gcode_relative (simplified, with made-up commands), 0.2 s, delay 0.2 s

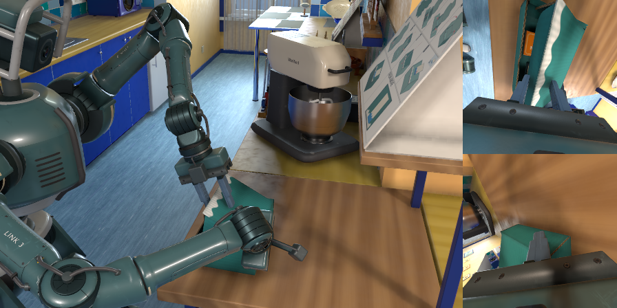R 573 -12 49, 4 71 -70, -1 -70 -71, 0. L 463 41 113, 37 -1 -93, 93 -4 37, 41. Base. Camera 672 -836 658, -19 89 -42, 98 21 1

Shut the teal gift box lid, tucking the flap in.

T1 G91 G1 X0.7 Y-0.6 Z0.1
T2 G91 G1 X-5.6 Y0.8 Z-5.5 A-0.2 B3.2 C-0.1 S61.9
